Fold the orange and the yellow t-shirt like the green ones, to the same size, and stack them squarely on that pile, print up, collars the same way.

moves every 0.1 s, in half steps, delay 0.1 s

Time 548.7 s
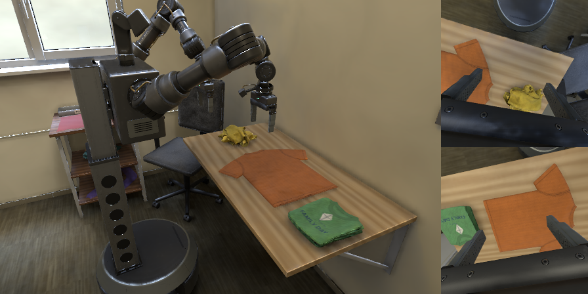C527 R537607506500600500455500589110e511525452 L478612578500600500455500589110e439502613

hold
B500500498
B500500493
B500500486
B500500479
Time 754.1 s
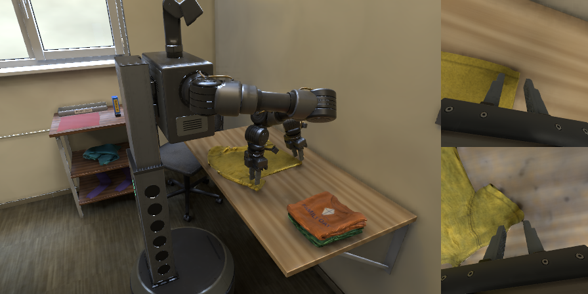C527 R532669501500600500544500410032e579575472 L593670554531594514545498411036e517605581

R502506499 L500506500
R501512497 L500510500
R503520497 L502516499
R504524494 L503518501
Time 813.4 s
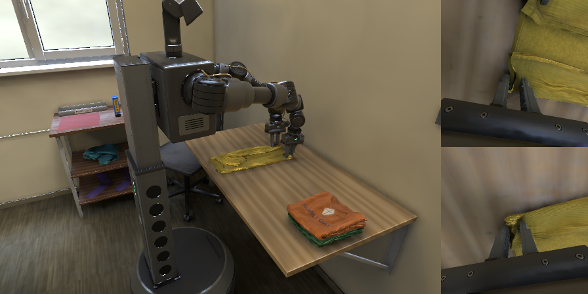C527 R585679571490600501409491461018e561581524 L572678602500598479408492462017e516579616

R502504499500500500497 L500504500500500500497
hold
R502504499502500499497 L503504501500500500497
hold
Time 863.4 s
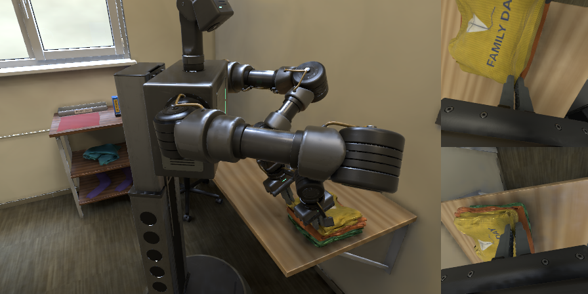C527 R573656419532592523416539462015e557557351 L558656449542591503421539453006e568554470

R500498500
L500498500
hold
hold
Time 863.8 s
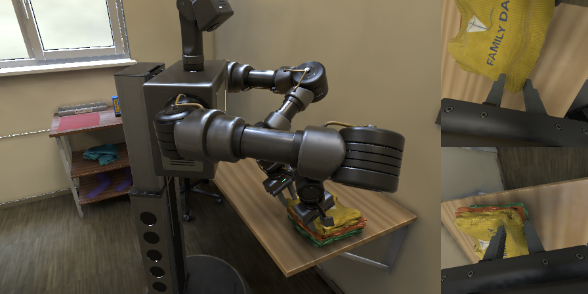C527 R573656419532592523416539462032e557557351 L558656449542591503420538453032e568554470

hold
R500498500 L500498500
R497496499 L500496500
R497492499 L498494501
R497488499499500503500 L496490499499500503500
R496484499 L496484499e502478506
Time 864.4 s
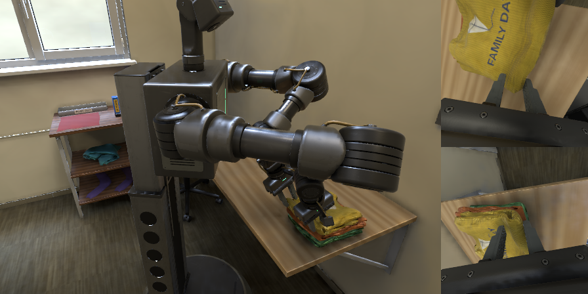C527 R573655419532592523416539462032e557556351 L558655449542591503420538453032e568553470

R496480499497500505500 L496480499497502505500e495466504
R493476498497500505500 L493476498497502505500e498458507
R492470496496498508500 L492468496496502508500e504460518
R492464494494498508500 L492462494497502509500e508462525
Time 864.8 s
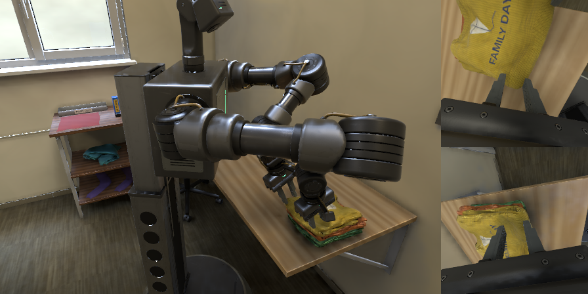C527 R572651419529593522415536461032e557551352 L557651449540592501419535453032e568547471

R492470496496500508500 L492470496496502508500
hold
hold
hold
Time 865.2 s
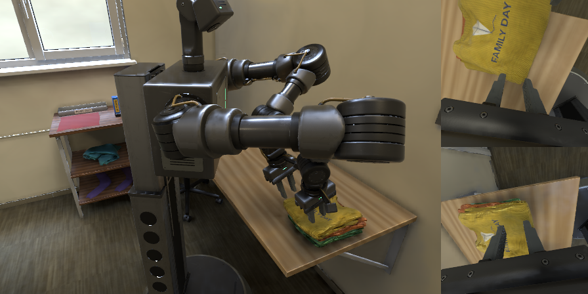C527 R570646418525595520414531460032e556545353 L556646448535594498417531453032e569542475

hold
hold
R501498504
hold
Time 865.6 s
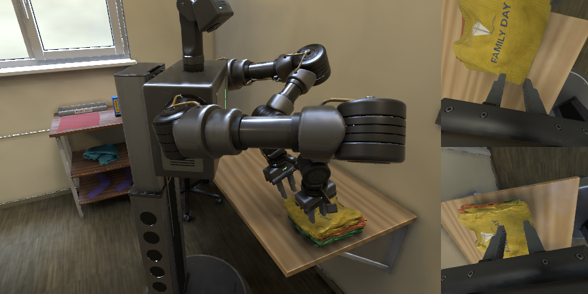C527 R571646418525595520414531460032e556545353 L556646448535594499417530453032e569542475

R501500502
hold
hold
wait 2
R500488500499500503540 L501486504501500502540
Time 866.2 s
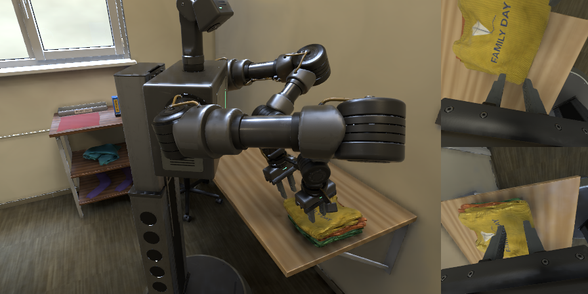C527 R571646418525595520414531460032e556545353 L556646448535594499417530453032e569542475

R501474502497500503540 L501472508500500506540
R503454503496498506540e493446519 L500452515499502511540
R504440505494498508540e490434520 L503436522498502513540
R506432506493500511540 L504428526496502514540
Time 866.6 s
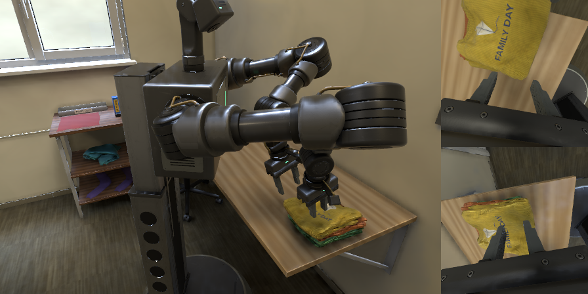C527 R571638418521596517413527459045e555536356 L556637450529596498415525454075e572534484

R507430508493500511540 L503430528496502514535
R509432508492500509540 L504432532500502513500
R509432510494500508536 L507434535502500512500
R510432511494498508500 L507436540502500512500
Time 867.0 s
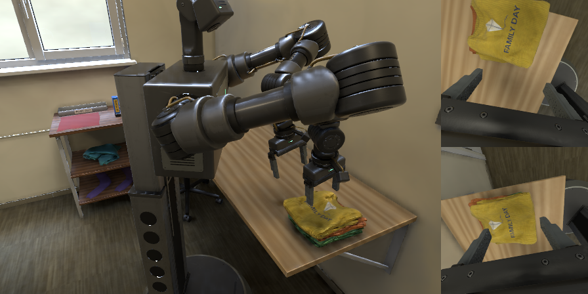C527 R573625420516598513411520458095e553526359 L557624456521598496413517455110e574526497

R511436513494498506500 L507440542502502512500
R508450512495500504500e486460523 L505452534501502510500
R506464511497500503500e488470516 L504466526
R504482505e494484508 L502484512501500504500
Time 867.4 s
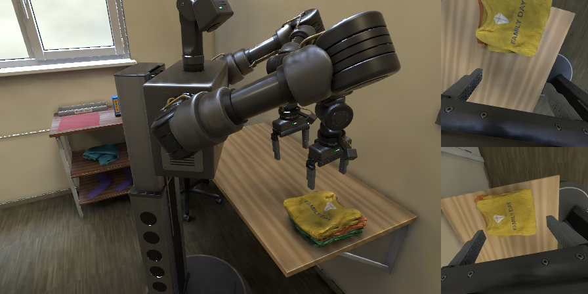C527 R575613423511599509411514457110e549516364 L558613464514599496411511456110e573517515

R502494499
hold
hold
hold
